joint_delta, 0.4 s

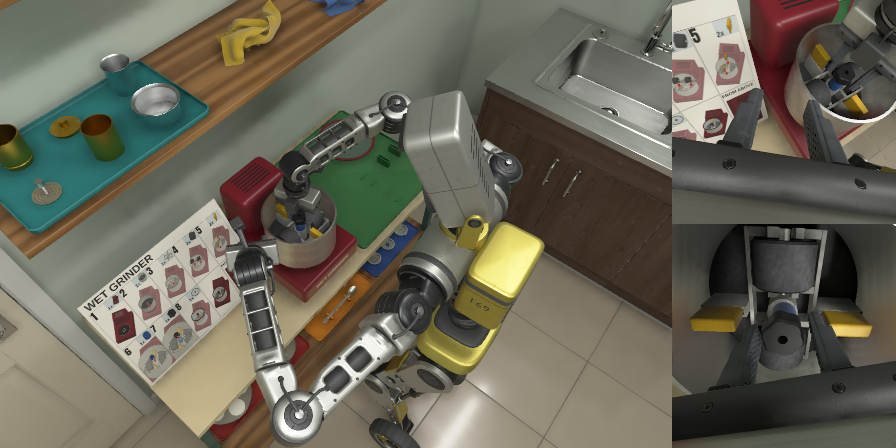R joints 102 1 -102 74 -76 82 150, 455 57 206, 0 0 -100, -98 -19 0, 46. L joints 125 84 -113 123 -74 48 -8, 442 241 325, 55 -54 -64, -70 -71 0, 40. Torso joints 438. Base. Camera -103 670 1348, 33 -47 -82, -81 -58 0

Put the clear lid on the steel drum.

R542521520511516538478500 L500499500500499500501500 B500500500
